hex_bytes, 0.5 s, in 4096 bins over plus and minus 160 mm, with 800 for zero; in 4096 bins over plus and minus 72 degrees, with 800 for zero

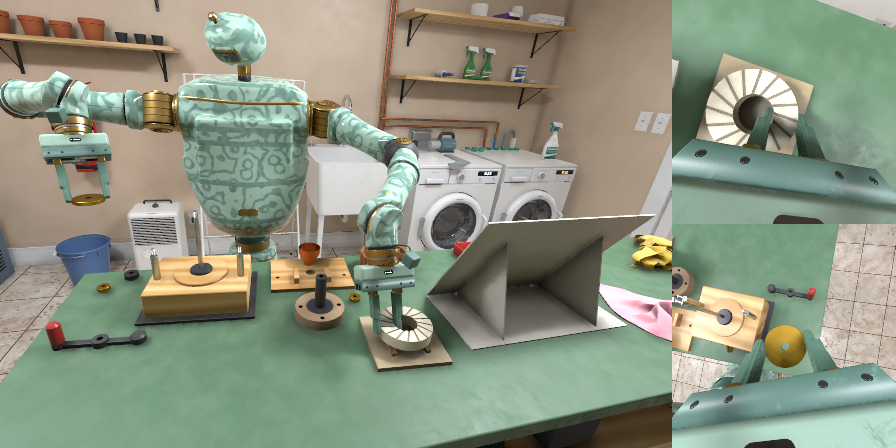R -493 247 673, 28 87 -40, -81 0 -58, 53. L 128 444 553, 11 90 -42, -96 -1 -28, 32. Base. Camera 493, 2 39 92, 100 -6 0

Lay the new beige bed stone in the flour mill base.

8008008008008008009B97CEB2A3CA7DD80184FFFF800800800
